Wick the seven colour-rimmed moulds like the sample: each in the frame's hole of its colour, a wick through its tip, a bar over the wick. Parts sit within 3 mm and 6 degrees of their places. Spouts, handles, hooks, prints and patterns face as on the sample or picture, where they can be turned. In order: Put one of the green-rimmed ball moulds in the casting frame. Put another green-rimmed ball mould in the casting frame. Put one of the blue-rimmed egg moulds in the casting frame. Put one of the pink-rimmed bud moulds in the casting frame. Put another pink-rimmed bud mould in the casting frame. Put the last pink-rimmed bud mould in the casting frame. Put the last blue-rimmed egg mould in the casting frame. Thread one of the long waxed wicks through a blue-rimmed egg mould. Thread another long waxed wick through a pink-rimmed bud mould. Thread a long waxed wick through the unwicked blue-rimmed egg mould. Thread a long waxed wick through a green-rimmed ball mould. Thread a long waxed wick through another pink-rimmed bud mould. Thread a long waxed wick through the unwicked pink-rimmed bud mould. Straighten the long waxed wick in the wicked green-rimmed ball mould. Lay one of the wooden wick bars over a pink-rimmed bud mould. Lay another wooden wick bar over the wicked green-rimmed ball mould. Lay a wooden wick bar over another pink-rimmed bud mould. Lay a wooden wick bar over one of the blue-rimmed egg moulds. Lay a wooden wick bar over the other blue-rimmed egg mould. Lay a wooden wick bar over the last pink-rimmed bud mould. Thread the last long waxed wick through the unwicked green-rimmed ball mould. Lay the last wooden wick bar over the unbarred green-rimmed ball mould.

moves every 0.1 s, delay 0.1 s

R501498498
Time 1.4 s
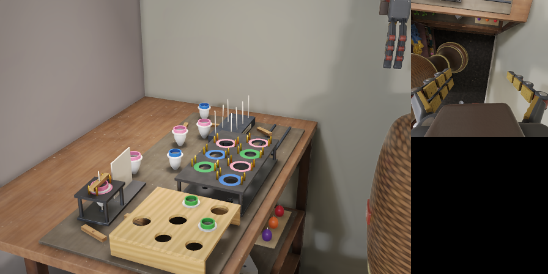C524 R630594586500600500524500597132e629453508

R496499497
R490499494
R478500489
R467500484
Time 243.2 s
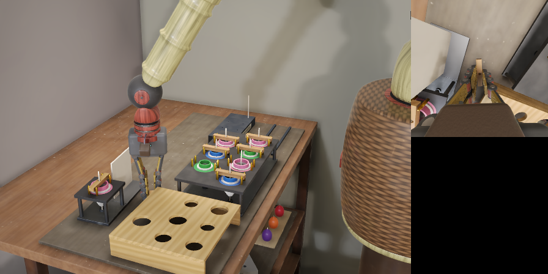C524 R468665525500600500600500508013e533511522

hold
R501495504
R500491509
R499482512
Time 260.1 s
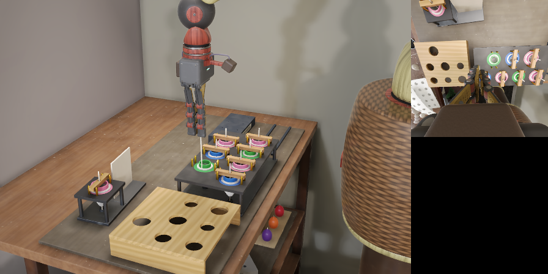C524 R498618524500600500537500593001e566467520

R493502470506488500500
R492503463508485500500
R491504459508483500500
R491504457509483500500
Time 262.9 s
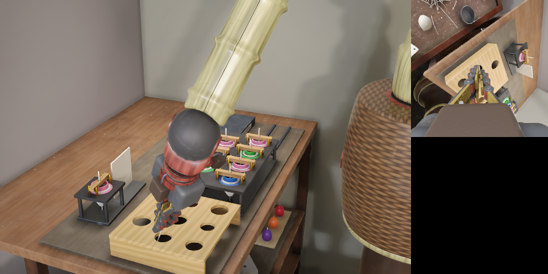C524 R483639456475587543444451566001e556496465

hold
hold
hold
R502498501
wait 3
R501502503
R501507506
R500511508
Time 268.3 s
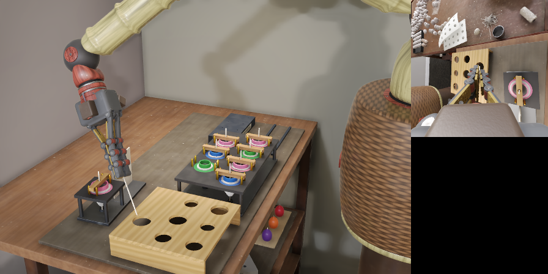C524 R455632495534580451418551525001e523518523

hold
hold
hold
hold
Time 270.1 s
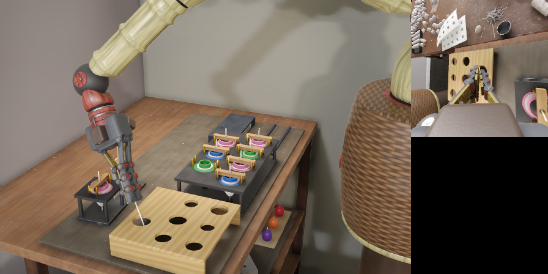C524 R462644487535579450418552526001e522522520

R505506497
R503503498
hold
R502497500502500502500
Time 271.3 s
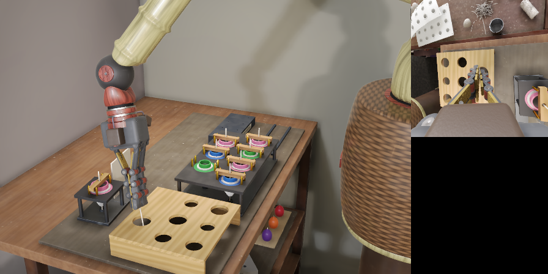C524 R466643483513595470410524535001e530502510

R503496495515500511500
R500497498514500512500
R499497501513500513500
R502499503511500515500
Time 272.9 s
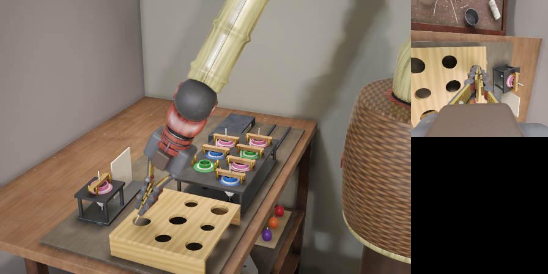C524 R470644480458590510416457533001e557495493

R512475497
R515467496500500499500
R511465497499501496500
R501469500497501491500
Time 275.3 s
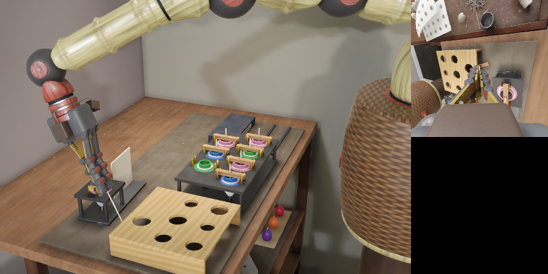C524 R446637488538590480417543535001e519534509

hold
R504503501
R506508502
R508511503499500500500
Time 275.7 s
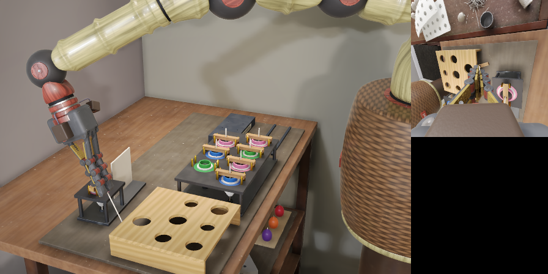C524 R447638488538590480417543535001e519534509

R508511502
R507510501
R505507500
R504503500
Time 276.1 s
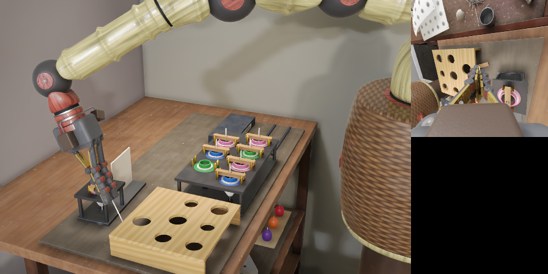C524 R449644489538590479417543535001e519536510

hold
R503497500501500503500
R504496498502500505500
R507494496504500509500
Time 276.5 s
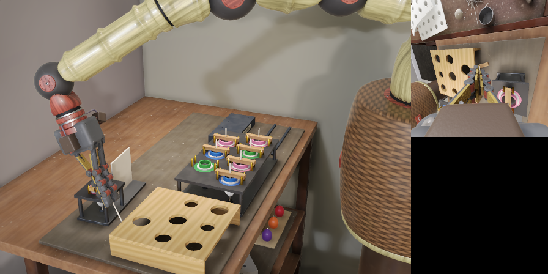C524 R449645488536591480416541535001e519535509

R509494495505500512500
R509492494507500516500
R508493493507500517500
R502494492507500516500
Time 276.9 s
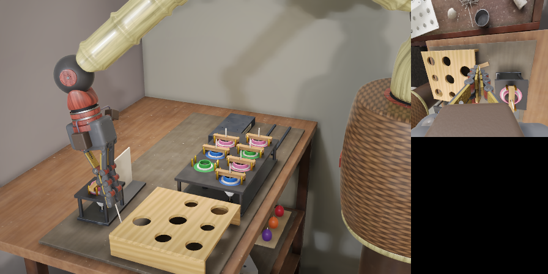C524 R452643486519597487410522537001e524516506

R494496493506500514500
R485498494505500510500
R480498495503500507500
R482498496502500504500
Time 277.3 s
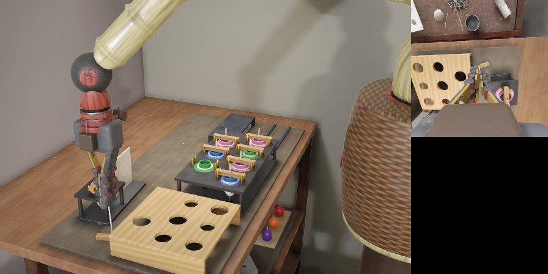C524 R448642483502600494408504538001e529506501

R486498498
R493497499500500502500
R499496500
R502491501
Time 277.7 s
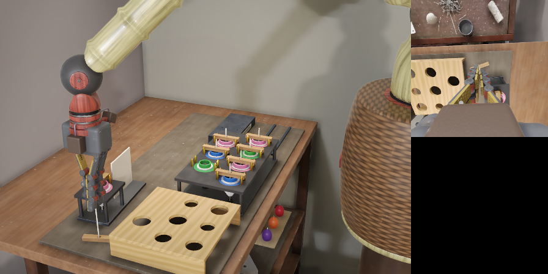C524 R442642482498600496408500538001e528509499

R503486502
R503479503
R503473505
R503464507
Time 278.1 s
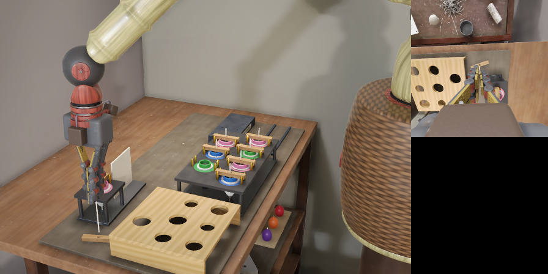C524 R443637482498600495408500538001e529505500

R505460508
R505461507
R505467506
R503476505
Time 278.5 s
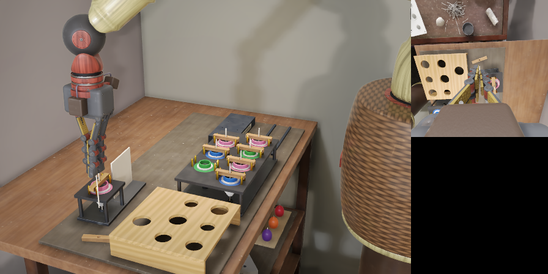C524 R444622485498600495408500538001e533495502

R502483503
R502492502
hold
hold
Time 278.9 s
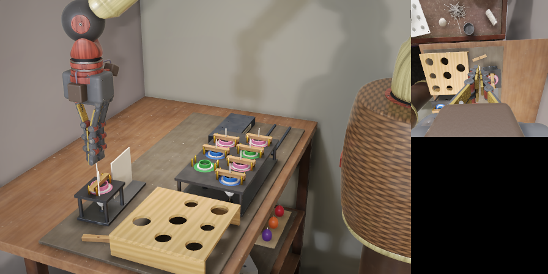C524 R444617486498600496408500538001e535491503

hold
R505497503500502500500
R509497506500505500500
R513497510500509500500
R516497513500512500500
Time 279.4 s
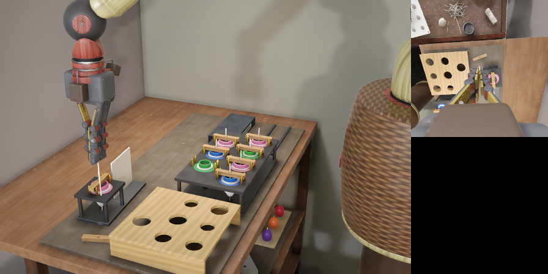C524 R445617487498600496409500541001e536490503

R520497516500516499500
R522497518500518499500
R524498520501519499500
R523497520501519499500
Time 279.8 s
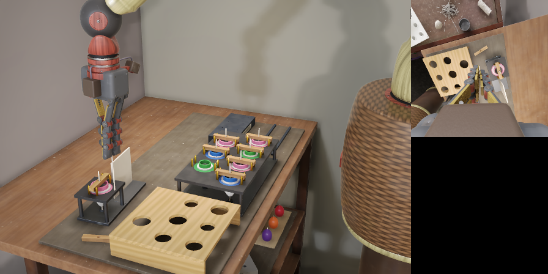C524 R452616493498600496419501559001e540485506

R523497520500519499500
R523497519500519499500
R524497519501519499500
R524497519501519499500
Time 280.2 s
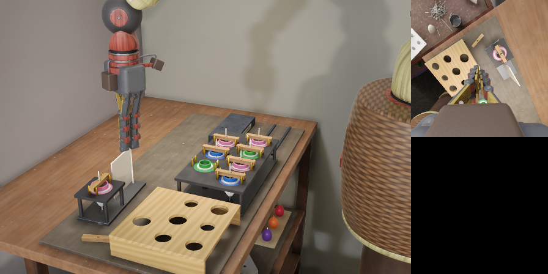C524 R461616501497600497438501578001e545479510

R524497520500520499500
R523497520500520499500
R524498520500519499500
R523497519501519499500
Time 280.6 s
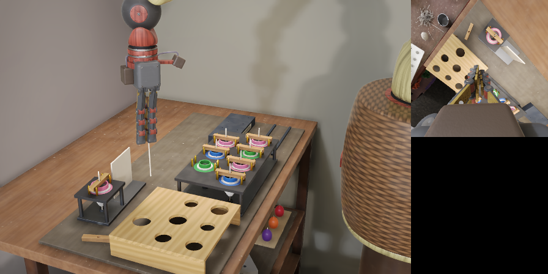C524 R470615509498600498462501593001e550474514

R523497519501519499500
R524497519501519499500
R524498520500519499500
R524497519500519499500
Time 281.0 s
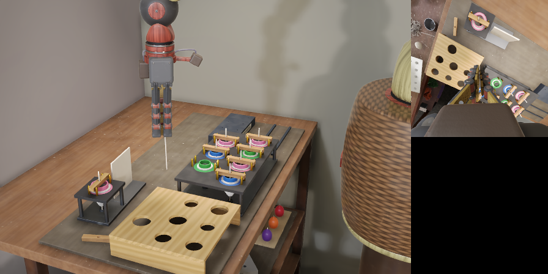C524 R479615517498600499488501599001e554470517

R523497520500519499500
R522497519501519499500
R519498516501519499500
R515499512501518499500
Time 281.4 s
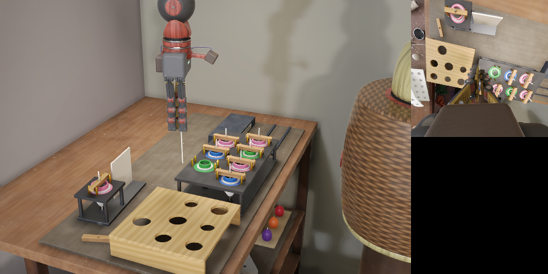C524 R488615525499600499515501599001e559466521

R514500511500515499500
R515503511500511499500
R512506510
R509508507
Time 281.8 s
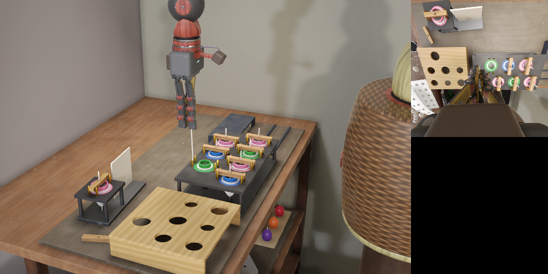C524 R493615530500600500536500593001e561465523

R506505504
hold
hold
hold
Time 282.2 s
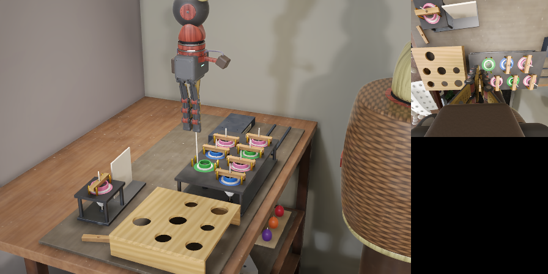C524 R495618532500600500537500593001e561466524

hold
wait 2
R505501506500501501500
R509503512501501502500
R515509520502500503500
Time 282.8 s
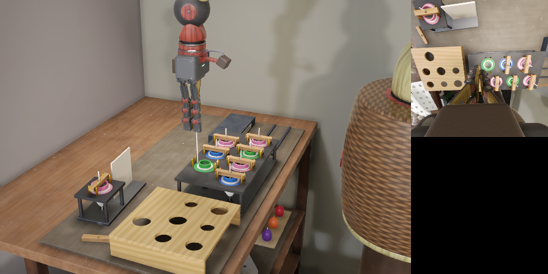C524 R496619533500600500538500592001e561466524

R517514523502500504500
R514522516
R505525507
R501524501
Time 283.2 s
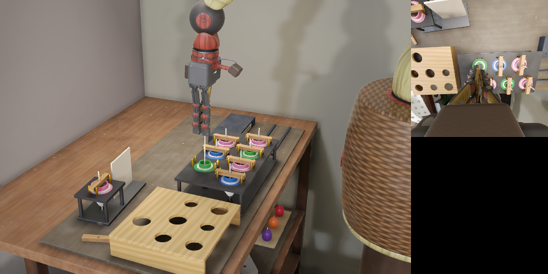C524 R501626540496600502538500592001e562467529

R500519500
R502514500
R503514500
R503516501
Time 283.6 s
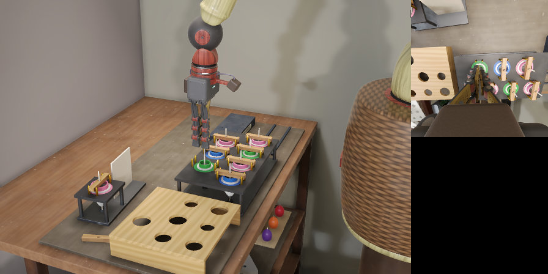C524 R501634540496600502538500592001e556473529

R502518501
R502517500
R502514500
R502509500
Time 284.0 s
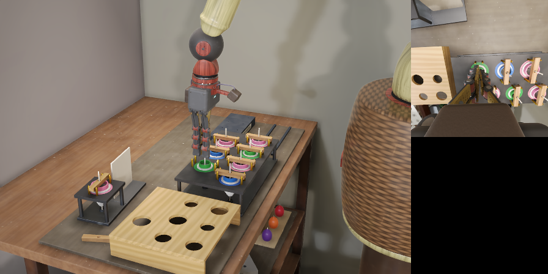C524 R501641540496600502538500592001e553477530

hold
hold
R501498501
hold
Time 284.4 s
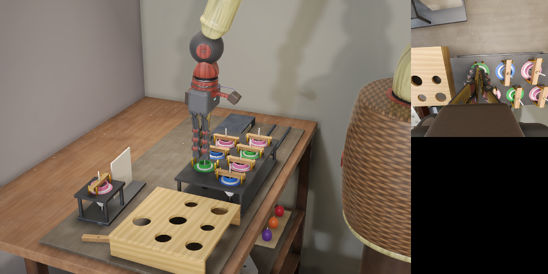C524 R501641540496600502538500593001e552479530

hold
hold
hold
R502498500500500500518
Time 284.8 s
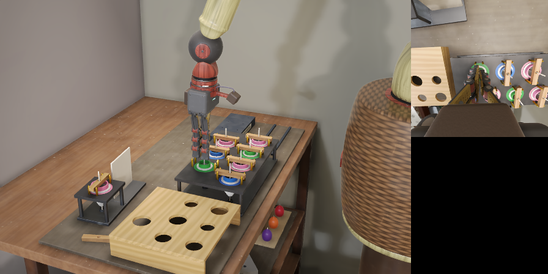C524 R501641540496600502538500592001e552479530

hold
hold
hold
hold
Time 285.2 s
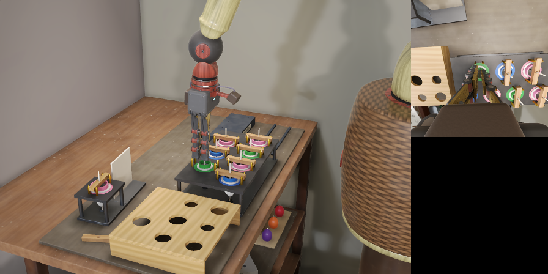C524 R501641540496600502538500592012e552478530

hold
hold
R502493501500500501500
R502487500
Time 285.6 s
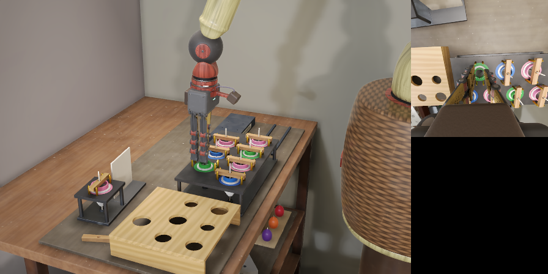C524 R501641540496600502538500592024e552478530

R498475496500499500500
R492470490500498500500
R478478479500497500500
R468493468500496499500
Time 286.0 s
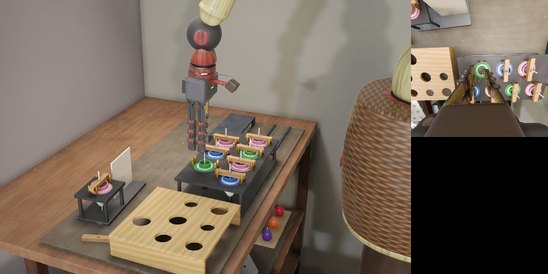C524 R498632537495600502536500593024e556473528

R461503462500495499500
R459506462499493499500
R462507463499493499500
R463506463499494500500
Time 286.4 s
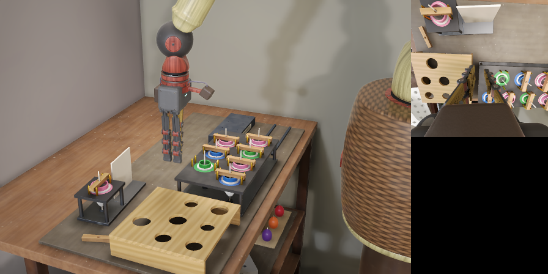C524 R482634522497600502529499596024e549478520

R464506463499494500500
R462506462499494500500
R462507462499494500500
R461507463499494500500
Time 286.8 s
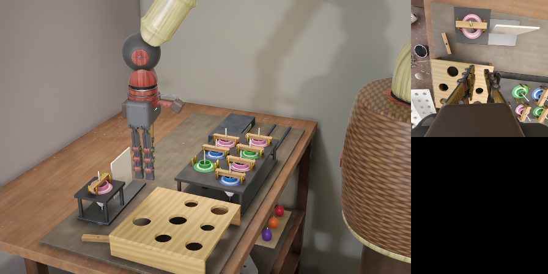C524 R467637506499600501521499598024e540488511

R462507464499493500500
R463509464499493500500
R467516467499494500500
R472523472
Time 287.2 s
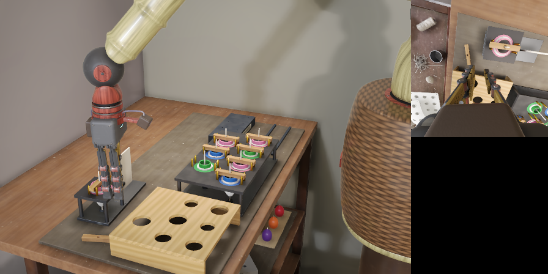C524 R451641490501600501512499599024e532501503

R482530481499498501500
R490531490
R497525497
R500515500
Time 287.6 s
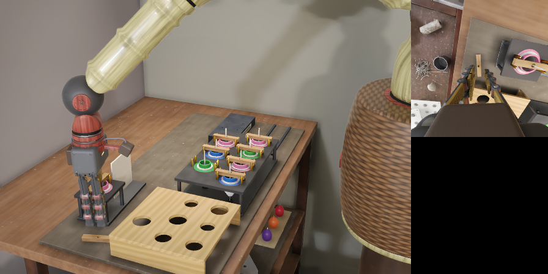C524 R443654483501600500509500600024e526517498

R502506501
hold
hold
R501498500
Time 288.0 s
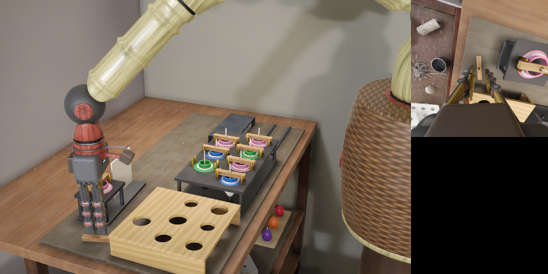C524 R444657483500600500509500600024e525520498

hold
hold
hold
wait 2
R501502501
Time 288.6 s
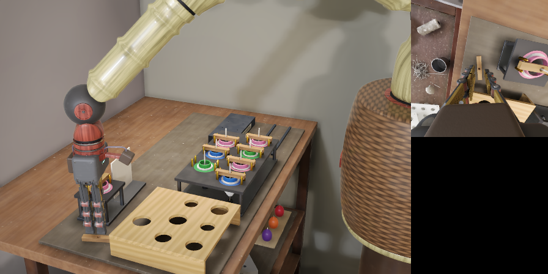C524 R443657483500600500509500600024e525520498

R500506501
R500512501
R500513501
R501513501
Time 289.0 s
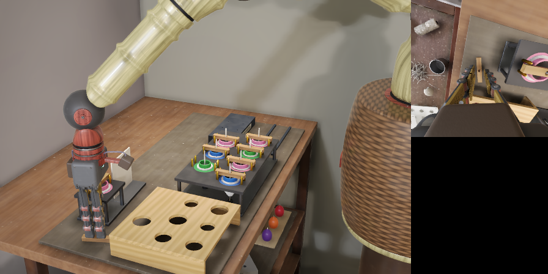C524 R443661483500600500509500600024e524523498

R501508500
R502503500
hold
hold
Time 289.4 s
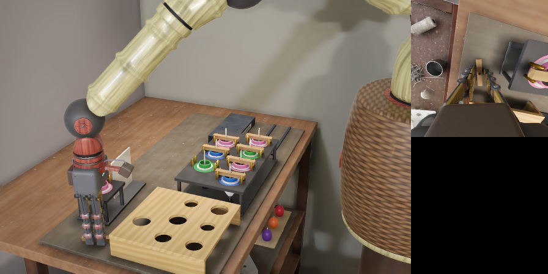C524 R443665483500600500509500600024e524527498

hold
R501498501500499500485
hold
hold
R502497500
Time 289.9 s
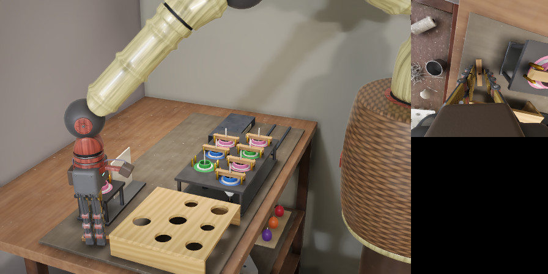C524 R443665483500600500508500600024e523527498

hold
hold
hold
hold
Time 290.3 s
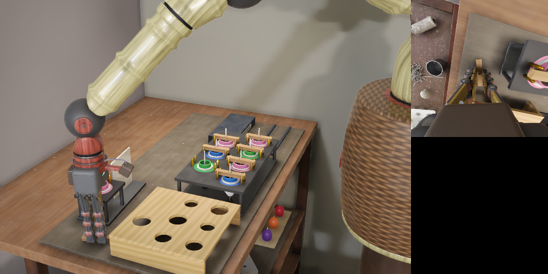C524 R443664483500600500508500600013e524527498

R502497501500500500495
R502490501
R502481501
R502468502
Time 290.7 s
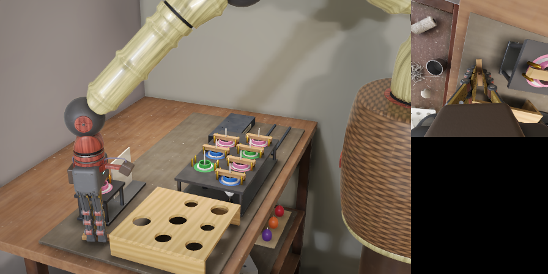C524 R443663483500600500508500600013e524526498

R505458503500501500500
R509450508
R516450514500502500500
R526462525500504499500
